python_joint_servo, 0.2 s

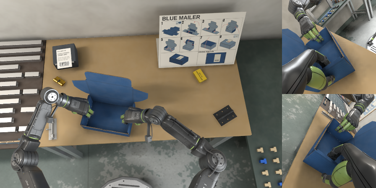R joints 74 31 -74 93 93 -60 -29, 485 -10 54, 6 7 -100, 11 99 7, 32, tips 15 23 124, 23 70 125, 7 71 125, -9 40 66, -21 39 60. L joints 59 42 -43 74 104 -92 -70, 505 220 54, -1 -13 -99, 10 99 -13, 7, tips 15 -35 124, 23 -57 123, 7 -57 122, -11 -43 56, -22 -42 51. Torso joints 297. Base. Camera 176 -85 1290, 35 3 -94, 8 -100 0
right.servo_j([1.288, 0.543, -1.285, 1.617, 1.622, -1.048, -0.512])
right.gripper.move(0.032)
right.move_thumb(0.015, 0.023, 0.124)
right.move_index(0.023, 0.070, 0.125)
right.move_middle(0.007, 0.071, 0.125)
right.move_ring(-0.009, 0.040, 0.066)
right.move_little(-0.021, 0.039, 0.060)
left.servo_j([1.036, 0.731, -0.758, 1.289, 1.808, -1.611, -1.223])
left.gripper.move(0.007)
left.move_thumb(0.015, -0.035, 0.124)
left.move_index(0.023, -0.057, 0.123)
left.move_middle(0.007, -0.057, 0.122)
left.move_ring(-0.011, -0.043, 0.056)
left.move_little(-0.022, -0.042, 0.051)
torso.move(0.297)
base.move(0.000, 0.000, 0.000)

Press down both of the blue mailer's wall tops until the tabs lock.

right.servo_j([1.268, 0.515, -1.307, 1.560, 1.643, -1.073, -0.539])
right.gripper.move(0.033)
right.move_ring(-0.010, 0.042, 0.075)
right.move_little(-0.021, 0.039, 0.059)
left.servo_j([1.012, 0.720, -0.764, 1.264, 1.799, -1.596, -1.249])
left.gripper.move(0.000)
left.move_thumb(0.016, -0.045, 0.120)
left.move_index(0.023, -0.056, 0.123)
left.move_middle(0.005, -0.057, 0.122)
left.move_little(-0.021, -0.042, 0.052)
torso.move(0.296)
